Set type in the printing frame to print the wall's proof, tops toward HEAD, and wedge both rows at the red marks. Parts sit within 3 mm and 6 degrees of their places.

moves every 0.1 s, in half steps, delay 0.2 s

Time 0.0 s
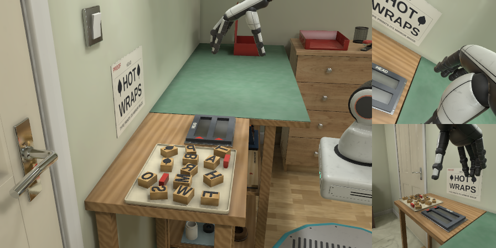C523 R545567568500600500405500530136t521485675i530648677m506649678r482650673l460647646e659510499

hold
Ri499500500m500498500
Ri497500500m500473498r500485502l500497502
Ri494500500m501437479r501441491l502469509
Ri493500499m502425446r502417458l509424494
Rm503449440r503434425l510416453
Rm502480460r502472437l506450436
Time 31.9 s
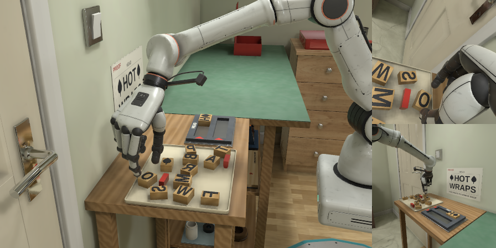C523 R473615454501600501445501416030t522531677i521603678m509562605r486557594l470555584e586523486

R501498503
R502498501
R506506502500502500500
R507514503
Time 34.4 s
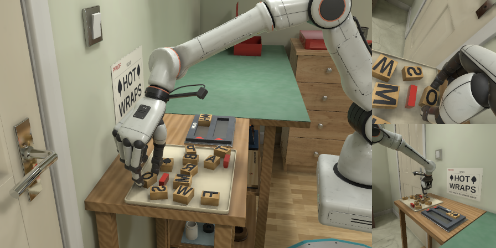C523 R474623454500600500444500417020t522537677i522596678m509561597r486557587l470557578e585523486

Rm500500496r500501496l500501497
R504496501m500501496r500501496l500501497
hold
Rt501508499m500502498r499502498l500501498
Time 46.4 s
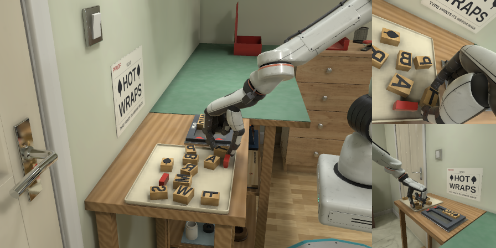C523 R526623491500600500420500560020t522538676i522596678m509562595r486558585l470558576e646511489

R502486501
R499474502m500501497r500501497l500501498
R499464502m500502498r500502498
R499462508500498500500
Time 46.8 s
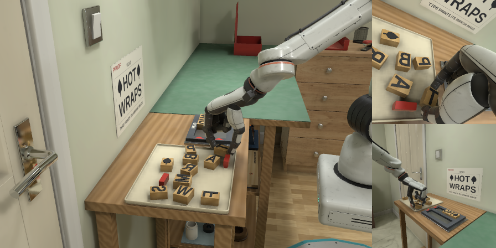C523 R526620491500600500420500560020t521538676i522597678m509562591r486558581l469559573e648512489

R495466519502494501500
R487476544501486503500
R478488573501476503500
R477496583500474504500
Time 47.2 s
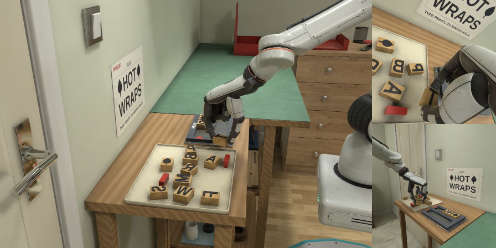C523 R524613496499600500417499555021t521538676i522597678m509564589r486560580l469559573e651512488

R478498573502478505500
R482498564503480508500
R483498560502482507500
R485502561502482505500
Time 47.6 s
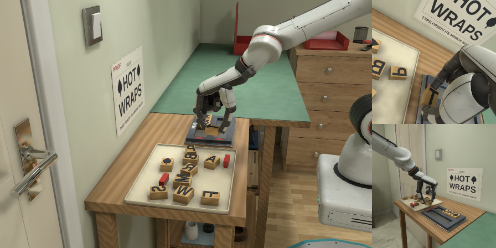C523 R519613512496600501408496539021t521538676i522597678m509564589r486560580l469559573e648512483

R485502556502482505500
R486504554502484505500
R486504554502486505500
R488506547500486504500
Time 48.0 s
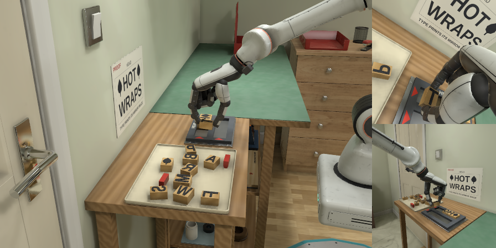C523 R515613524493600501404493526021t521538676i522597678m509564589r486560580l469559573e640511483

R492506533500490504500
R495504519500494504500
R500500506501498503500
hold
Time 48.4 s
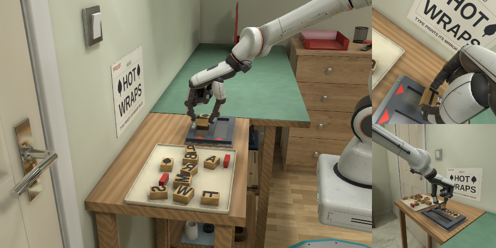C523 R513615532491600500402491518021t521538676i522597678m509564589r486560580l469559573e634510485

hold
R502508501503504497500
R502516501506506496500
R501520498505504498500
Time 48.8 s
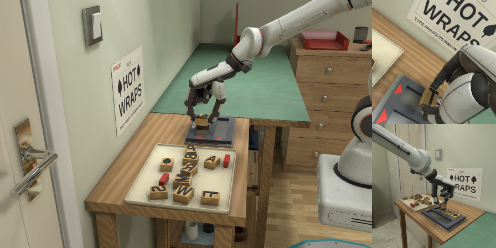C523 R513615532491600502402491519021t521538676i522597678m509564589r486560580l469559573e634510485

R502518501
R502514501
R503508499
R507502498
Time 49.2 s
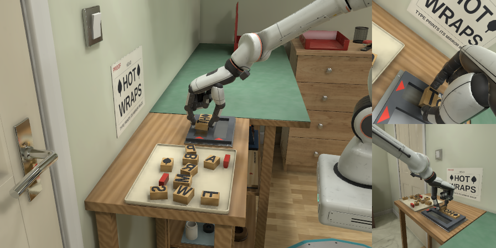C523 R513619532493600504403492521021t521538676i522597678m509564589r486560580l469559573e633510486

R511500498
R504502500498500493500
R499506502498500484500
R497508501496500483500
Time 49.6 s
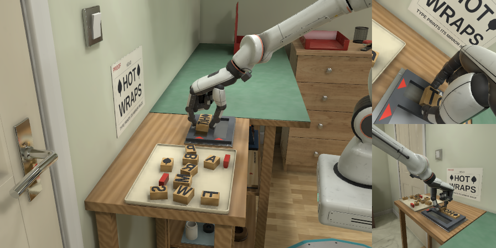C523 R514620531494600504402493521020t521539676i522598678m509564589r486560580l469559573e633510486

R497504501498500489500
R500502506t502505499r499501499
R500500511
R501498509
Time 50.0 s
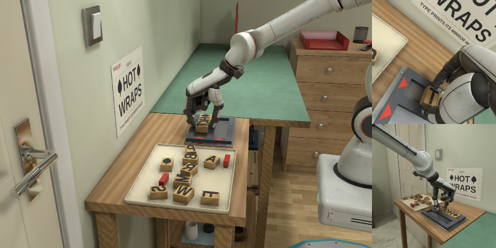C523 R513621532502600502402502521020t521539676i522598678m509564589r486560579l469559573e628510488

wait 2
Rt500504499i500494499r500501500
Rt500501500i500498500r500501500
Rt500499500i500501500r500500499
Rt500499500i500501500r500499500
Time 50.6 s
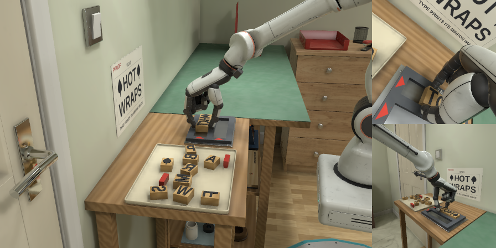C523 R513621533502600502402502521021t522538676i521598678m509564589r486561580l469559573e628510488

Rt500498500i500502500
Rt500498500i500502500
Rt500496500i500504500
Rt500496500i500503500m500500502r500500501l500499501
Rt500496500i500501500m500499508r500500505l500499502
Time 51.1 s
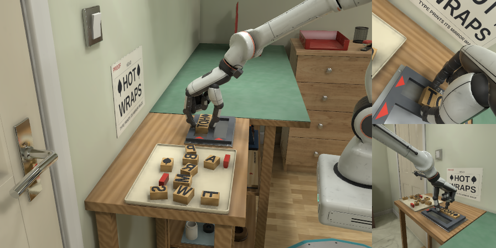C523 R513621533502600502402502521025t522536677i521601678m509564589r486560580l469559573e628510488

R502500501i500499500m500497510r500499505l501497507
R502498501m500499510r500498509l501498505
R502492501m500500507
R500484500m500500503r500499506l501500502
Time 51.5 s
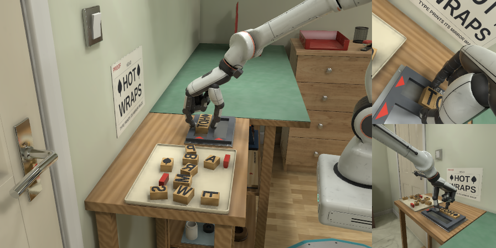C523 R513621533502600502402502521029t522531677i521603678m509561599r486559585l469557577e628510488

R500476500m500500502l501500502
R502472501498500499500m500500502r500500503l500500502
R502480501l500500502
Rl500500502
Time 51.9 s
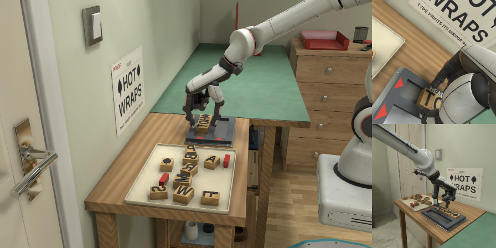C523 R513618533502600502402502521029t522531677i521602678m509561603r486557592l470556580e629510488

R500498500l501500502
Rl501500502
hold
Rl500499501
R501498498500502500500
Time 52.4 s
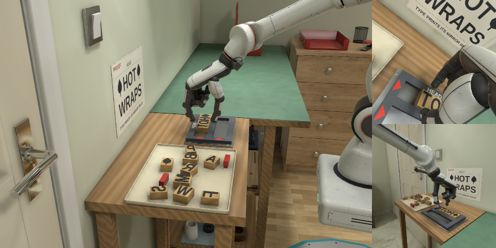C523 R513615533503600502402502521029t522531677i521602678m509561605r486557594l470556584e630510488

R496492488500510500500
R490486477500518500500
R484488468502524501500
R482494463502526501500
R483498459500528500500
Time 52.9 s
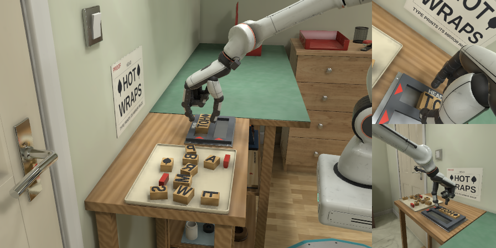C523 R512614530503600501405502530029t522531677i521602678m509561605r486557594l470555584e631510487

R483496461500528500500
R480498456500532500500
R476498450499536502500
R473498447501538503500
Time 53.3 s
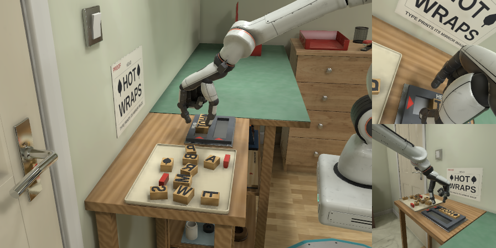C523 R508613521503600501413502550029t522531677i521602678m509561605r486557594l470555584e630510487

R472498444502542501500
R466500427500552500500
R457500406499566502500
R451502398500572500500
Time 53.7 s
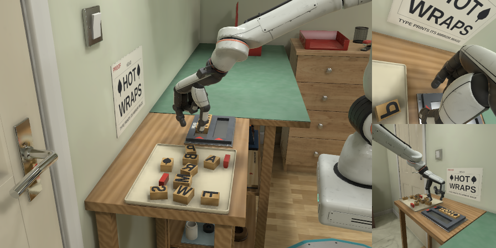C523 R502613509502600500433501574029t522531677i521602678m509561605r486557594l470555584e621511486

R452504396500574500500
R454506401500570500500
R460508410498564499500
R471514435499546497500
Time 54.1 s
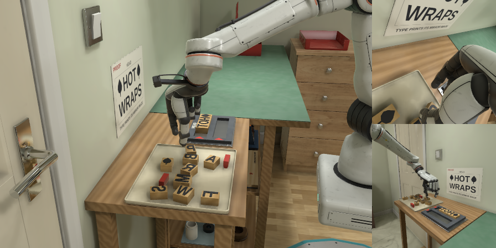C523 R491613487499600500481499598029t522531677i521602678m509561605r486557594l470555584e596518477

R483516459497528497500
R495510481496514499500t499500500
hold
R502498501
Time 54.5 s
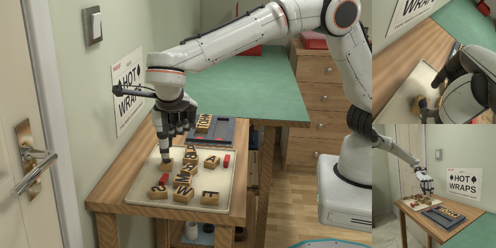C523 R486616474500600501512499599029t522531677i521602678m509561605r486557594l470555584e582527470

hold
hold
hold
hold
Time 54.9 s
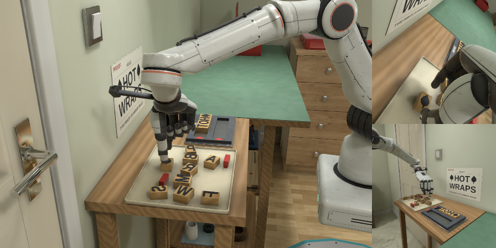C523 R485616474500600500513500599029t521531677i521602678m509561605r486557594l470555584e582527470

R503498503
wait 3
R503506499
R503514497500498500500
R503520497
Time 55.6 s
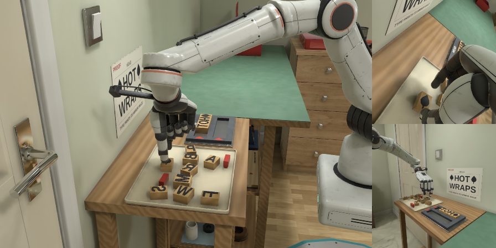C523 R486616474500600500513500599029t521531677i521602678m509561605r486557594l470555584e582527471

R502522501
R502522501
R502518501
R502510501
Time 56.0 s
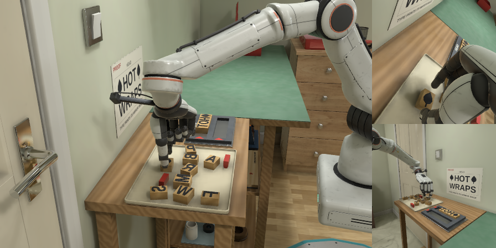C523 R486621474501600500512500599029t521531677i521602678m509561605r486557594l470555584e581528470

R504504501
R504500501
hold
hold
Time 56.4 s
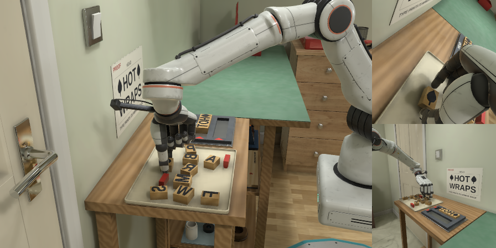C523 R486623474500600500512500599029t521531677i521602678m509561605r486557594l470555584e581528470

Rt500505500i500494500
hold
Rt500505500i500494500
Rt500504500i500494500
Rt500500499i500497499
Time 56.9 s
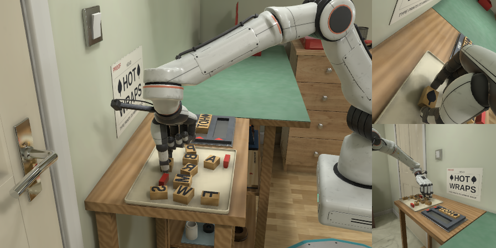C523 R486623473500600500512500599022t521536677i522597679m509561605r486557594l470555584e581528470

Rt500504499i500494498m500500499r500500498l501501499
Rt501507499i501492498m500499495r500500496l501501496
Rt501508499i501494499r500500496
Ri501494499m500500495r500500496l501501496
Rm500500495r500500496l501501497
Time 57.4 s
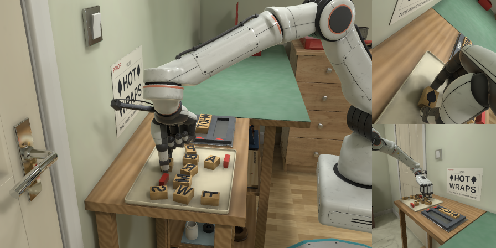C523 R486623473500600500512500599021t521536677i522595678m509561602r486557591l470556582e581528470

Ri500493498r500500496l501501497
Rm500500496r500501496l500501497
Rm500500496r500501496l500500497
R502494501m500500496r500501496l500501497
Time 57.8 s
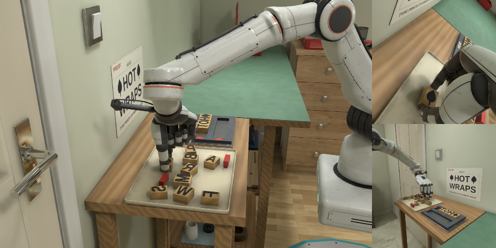C523 R486623473500600500512500599020t521536677i521595678m509561596r486557586l470557577e581528470

R502484501m500501497r499501496l500501497
R502472501
R502462501m500502498r499502498l500501498
R505462508500496500500
